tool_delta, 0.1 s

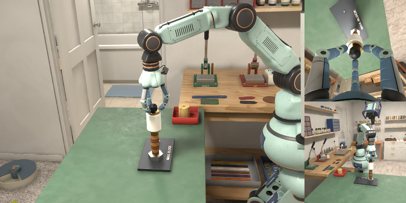R -22 523 1131, 0 100 1, 41 0 -91, 44, tips 0 -30 146, 26 15 147, -26 15 147. Base. Camera 765, -2 41 91, 100 5 0

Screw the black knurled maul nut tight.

R500500500500500448501t500499500i500500500m499501500 B500500500
